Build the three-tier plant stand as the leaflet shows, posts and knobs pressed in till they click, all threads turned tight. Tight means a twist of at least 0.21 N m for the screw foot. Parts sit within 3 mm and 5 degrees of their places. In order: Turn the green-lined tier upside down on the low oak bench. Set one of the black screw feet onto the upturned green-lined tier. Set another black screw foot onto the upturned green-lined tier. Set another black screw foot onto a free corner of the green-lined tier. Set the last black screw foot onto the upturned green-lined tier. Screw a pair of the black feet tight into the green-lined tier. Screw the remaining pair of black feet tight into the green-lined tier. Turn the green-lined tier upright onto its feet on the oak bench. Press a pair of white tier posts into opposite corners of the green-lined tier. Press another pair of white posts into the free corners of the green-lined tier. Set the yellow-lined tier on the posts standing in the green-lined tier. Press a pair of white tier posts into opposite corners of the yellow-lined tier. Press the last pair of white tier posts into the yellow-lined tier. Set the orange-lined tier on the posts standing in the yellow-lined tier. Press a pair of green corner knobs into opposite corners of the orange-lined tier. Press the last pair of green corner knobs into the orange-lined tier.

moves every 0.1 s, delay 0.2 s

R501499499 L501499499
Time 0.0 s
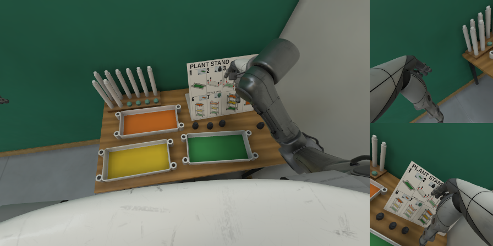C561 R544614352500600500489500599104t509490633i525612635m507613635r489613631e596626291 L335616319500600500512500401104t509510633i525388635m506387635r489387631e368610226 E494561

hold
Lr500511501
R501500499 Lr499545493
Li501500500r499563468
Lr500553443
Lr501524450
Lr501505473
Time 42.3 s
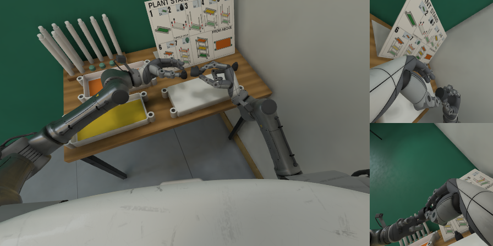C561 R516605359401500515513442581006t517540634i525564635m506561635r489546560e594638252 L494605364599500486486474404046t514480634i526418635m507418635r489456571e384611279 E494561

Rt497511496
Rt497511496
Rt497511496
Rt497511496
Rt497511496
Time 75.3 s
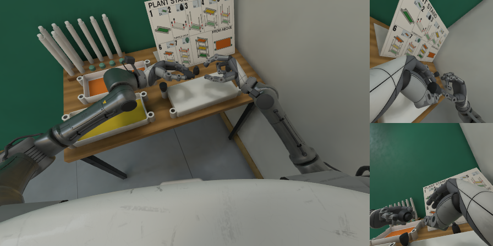C561 R520609369407534514493446584028t515528634i526572636m506573635r489543570e608630266 L498607360597520489494475403027t515473634i525430635m507429635r489455561e386612280 E494561

R494504520497501481500 L504501492504500519500t501481495
R494503519497501480500 L503500491504500520500t501481495m500509497e501485519
R493503519497501480500 L502500491504500520500t501480495e500482521
R494503520497501481500 L501501491503500519500t501481495
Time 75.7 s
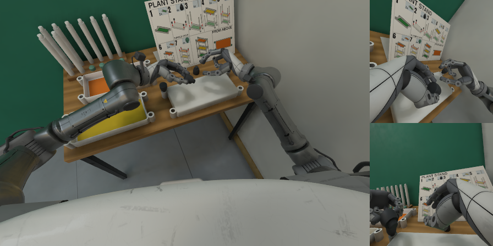C561 R519612377420558513480454586028t515528634i526572636m506573635r489543571e604628278 L500609357588546491501479402027t515472634i526431635m507429635r489453560e387608286 E494561

R494504519497500481500 L500502491503501519500t501481495i499509498
R494503519497500481500 L499502490504502519500t501481495
R493504519497500480500 L497501490504502520500t501481495
R494504519497500480500 L496501489503502520500t501481495
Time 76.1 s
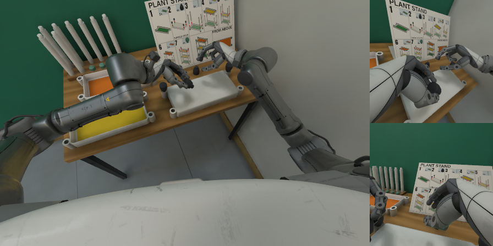C561 R517615385438578510469464588028t515528634i526572636m506573635r489543571e601622292 L499611354573568493505485401027t515472634i526430635m507429635r489453560e388602294 E494561

R494503519497500481500 L495501489503503520500t501481495
R495504519497500481500 L494502488504504519500t501481495
R494504519497499481500 L492503488504504519500t501481495
R494504519497499481500 L491503488503504519500t501481495e506479518
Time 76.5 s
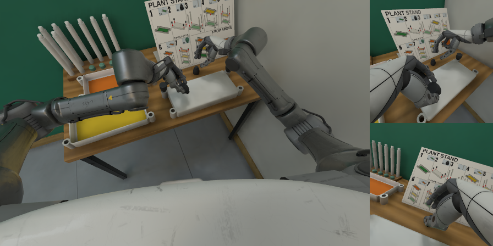C561 R515618393462592506461478590028t515528634i526572636m506573635r489543571e597614307 L496613350551586495505491401027t515472634i526430635m507429635r489453560e390594302 E494561

R494504519497499481500 L491502488503504519500t501481495e507478518
R494506519498500481500 L491502487503504519500t501481495
R495511516498500484500 L491503487503504519500t501481495
R496516512498500487500 L491505488503504519500t501481495
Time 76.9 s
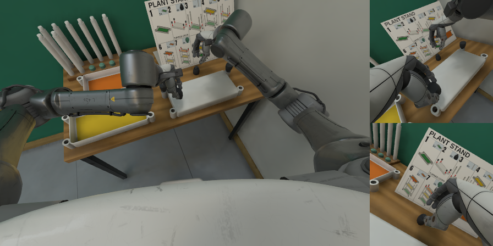C561 R514621402488599502456493590028t515528634i526572636m506573635r489543571e590604320 L491615345526596497501497400027t515472634i526430635m507429635r489453560e392586308 E494561

R498518507499500493500 L493510489502504517500t501481495
R499516502 L494515491502503514500t501481495
R500511499 L497518494501502508500t500484496i498507498m500508497
L499517497t500487497i499506499m500507498
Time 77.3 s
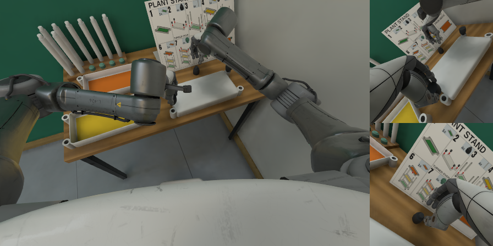C561 R513628405500600500456500590028t515528634i526572636m506573635r489543571e586602323 L487619341503600500497500400027t515472634i526430635m507429635r489453560e397583313 E494561

R499499499 L499511499t500487497
L499504499500500500500t500487497i499506498
Lt500487497
Lt500487497
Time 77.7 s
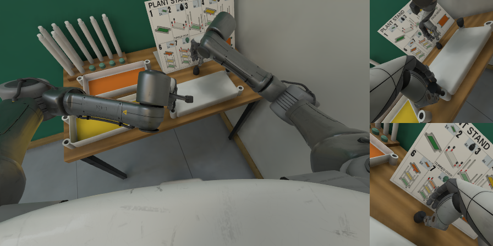C561 R513629405499600500456500590028t515528634i526572636m506573635r489543571e586603323 L487624340500600500496500400027t515472634i526430636m507428635r489453560e397586312 E494561

R500500499 L501500499t500487497e500497502
R500504499500500499500 L502504499t500487497
R500509499t500502500i500498500m500498500 L502507499t500487497m500507497
R500512499t501505500i500495500m500495500 L502508499499500500500t500487497
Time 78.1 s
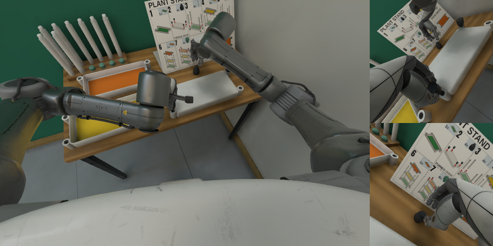C561 R513630405500600500456500590028t515528634i526572636m506573635r489543571e585603323 L487625340500600500496500400027t515472634i526430635m507429635r489453560e398585312 E494561

R500513499i500495500 L501508499t500487497
R500511499t501504500i500494500m501495500 L501507498t500487497
R499509499t501504500i500494500m501495500 L500506499500501500500t500487497
Ri500494500m500495500 L500503499500508500500t500487497
